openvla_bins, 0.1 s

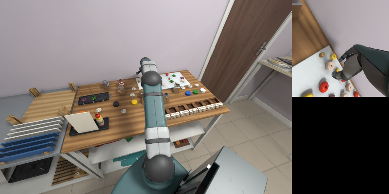R -14 -199 1041, 24 60 76, -41 -65 64, 26, tips 15 18 124, 15 75 125, 6 43 75. Base. Head -42 44. Camera 1521, 0 -72 -69

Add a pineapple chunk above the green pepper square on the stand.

139 126 134 128 129 124 70 128 128 128 128 128 128 128 128 128 128 128 128 128 128
